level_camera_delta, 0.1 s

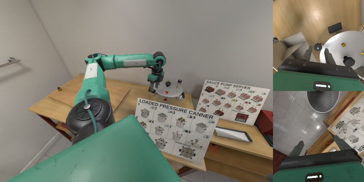R 369 308 -24, 0 100 0, -54 0 84, 110. L 127 416 506, 0 100 0, 75 0 66, 44. Base. Head 57 41. Camera 1454, 0 66 75, 100 0 0

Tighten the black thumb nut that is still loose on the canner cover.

R500500500500500500500 L500516499500472500500 B500500500 E500500
